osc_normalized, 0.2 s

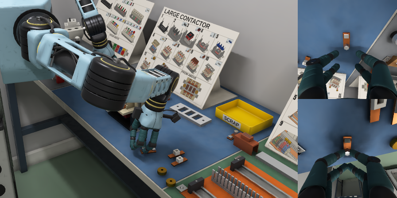R 316 -288 26, -31 2 -95, -6 -100 0, 7, tips 19 -12 130, 19 12 131, -19 6 128, -19 -6 128. L 355 212 49, 26 17 -95, -53 85 0, 38, tips 19 27 131, 19 -27 131, -19 -27 131, -19 27 131. Base. Camera 9 -1178 681, 31 83 -47, 94 -34 3

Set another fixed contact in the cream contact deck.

[0.008, 0.022, 0.160, -0.003, -0.004, -0.069, 1.00, 0.000, 0.000, 0.000, 0.000, 0.009, 0.006, 0.000, 0.009, 0.005, 0.000, -0.007, 0.006, 0.000, 0.000, 0.000, 0.000, 0.000, 0.000, 0.32, 0.000, 0.000, 0.000, 0.000, 0.000, 0.000, 0.000, 0.000, 0.000, 0.000, 0.000, 0.000, 0.000, 0.000, 0.000]
